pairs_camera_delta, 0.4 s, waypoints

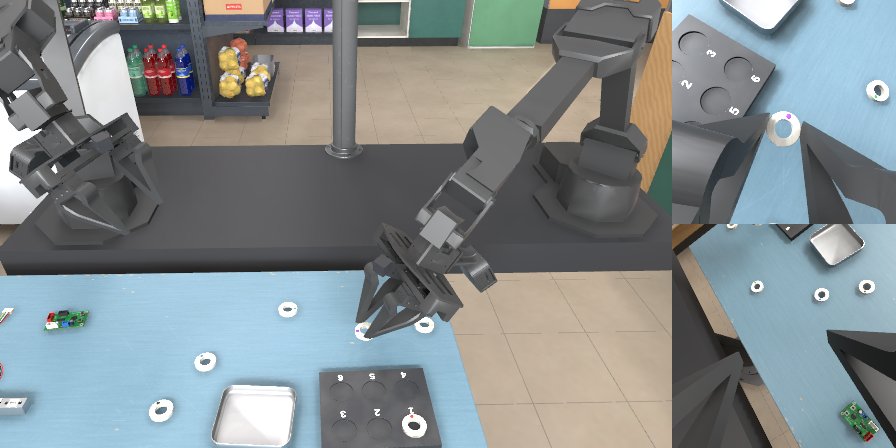R -245 -16 617, 54 77 34, -32 57 -76, 66. L 42 123 615, -53 79 31, -33 -53 78, 25. Camera 488, 0 -84 -55

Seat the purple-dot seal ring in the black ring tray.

R: position x=+0 y=+0 z=+0 | L: position x=+14 y=+45 z=-65 rotation rx=+1.5 ry=-6.4 rz=-9.3 grip=-4
